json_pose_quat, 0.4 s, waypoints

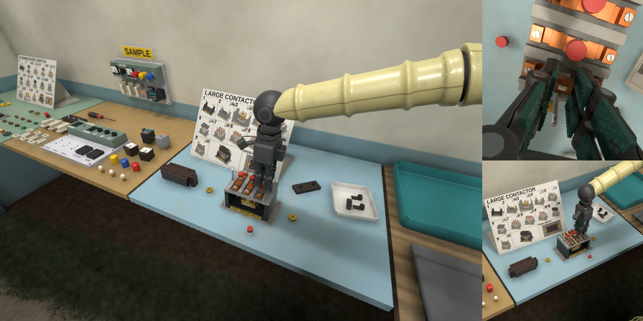R 624 100 134, 0 0 -100, 99 -13 0, 19. Base. Camera 133 25 579, 76 23 -60, 29 -96 0
{"arm": {"position": [0.624, 0.100, 0.134], "rotation": [0.001, -0.752, -0.660, -0.001], "gripper": 0.019}, "base": [0.000, 0.000, 0.000]}

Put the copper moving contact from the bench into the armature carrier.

{"arm": {"position": [0.624, 0.100, 0.123], "rotation": [0.000, -0.752, -0.660, -0.001], "gripper": 0.011}}
